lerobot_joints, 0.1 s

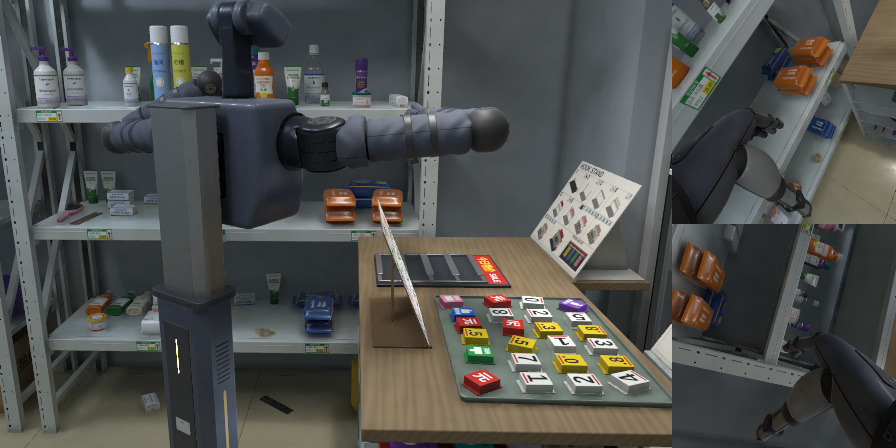R joints 102 62 -100 114 17 -15 9, 637 -166 389, 96 2 -28, 4 97 22, 96, tips 15 -12 123, 24 105 124, 6 106 125, -10 40 66, -21 39 60. L joints 24 80 8 139 80 -94 47, 384 325 329, 0 0 -100, -100 0 0, 96, tips 15 12 123, 21 -106 124, 4 -106 125, -12 -107 122, -28 -104 102. Torso joints 731. Base. Camera -928 -967 571, 79 56 -26, 58 -81 0
{"right_j1.pos": 101.7, "right_j2.pos": 61.5, "right_j3.pos": -100.1, "right_j4.pos": 113.9, "right_j5.pos": 17.5, "right_j6.pos": -15.0, "right_j7.pos": 8.6, "right_grip.pos": 100, "right_thumb_x.pos": 15.1, "right_thumb_y.pos": -12.3, "right_thumb_z.pos": 123.0, "right_index_x.pos": 23.9, "right_index_y.pos": 105.4, "right_index_z.pos": 124.4, "right_middle_x.pos": 6.1, "right_middle_y.pos": 106.3, "right_middle_z.pos": 125.3, "right_ring_x.pos": -9.5, "right_ring_y.pos": 39.8, "right_ring_z.pos": 66.5, "right_little_x.pos": -21.0, "right_little_y.pos": 38.7, "right_little_z.pos": 60.1, "left_j1.pos": 24.4, "left_j2.pos": 80.2, "left_j3.pos": 8.5, "left_j4.pos": 138.7, "left_j5.pos": 80.5, "left_j6.pos": -94.3, "left_j7.pos": 46.6, "left_grip.pos": 100, "left_thumb_x.pos": 15.1, "left_thumb_y.pos": 12.0, "left_thumb_z.pos": 123.1, "left_index_x.pos": 21.1, "left_index_y.pos": -105.7, "left_index_z.pos": 124.2, "left_middle_x.pos": 4.0, "left_middle_y.pos": -106.2, "left_middle_z.pos": 125.3, "left_ring_x.pos": -12.5, "left_ring_y.pos": -106.9, "left_ring_z.pos": 121.5, "left_little_x.pos": -28.1, "left_little_y.pos": -104.4, "left_little_z.pos": 102.2, "t1.pos": 731.1, "forward.pos": 0.0, "left.pos": 0.0, "turn_left.pos": 0.0}

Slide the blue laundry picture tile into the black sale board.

{"right_j1.pos": 103.0, "right_j2.pos": 63.9, "right_j3.pos": -103.3, "right_j4.pos": 113.9, "right_j5.pos": 28.2, "right_j6.pos": -26.9, "right_j7.pos": 23.1, "right_grip.pos": 100, "right_thumb_x.pos": 14.9, "right_thumb_y.pos": -12.0, "right_thumb_z.pos": 123.1, "right_index_x.pos": 23.6, "right_index_y.pos": 105.5, "right_index_z.pos": 124.3, "right_middle_x.pos": 6.1, "right_middle_y.pos": 106.3, "right_middle_z.pos": 125.3, "right_ring_x.pos": -9.5, "right_ring_y.pos": 39.9, "right_ring_z.pos": 66.4, "right_little_x.pos": -20.5, "right_little_y.pos": 38.6, "right_little_z.pos": 60.2, "left_j1.pos": 25.0, "left_j2.pos": 80.6, "left_j3.pos": 8.1, "left_j4.pos": 138.6, "left_j5.pos": 80.8, "left_j6.pos": -94.2, "left_j7.pos": 46.6, "left_grip.pos": 100, "left_thumb_x.pos": 15.1, "left_thumb_y.pos": 12.0, "left_thumb_z.pos": 123.1, "left_index_x.pos": 21.1, "left_index_y.pos": -105.7, "left_index_z.pos": 124.2, "left_middle_x.pos": 4.0, "left_middle_y.pos": -106.2, "left_middle_z.pos": 125.3, "left_ring_x.pos": -12.5, "left_ring_y.pos": -106.9, "left_ring_z.pos": 121.5, "left_little_x.pos": -28.1, "left_little_y.pos": -104.4, "left_little_z.pos": 102.2, "t1.pos": 729.5, "forward.pos": -0.1, "left.pos": 0.0, "turn_left.pos": 0.0}
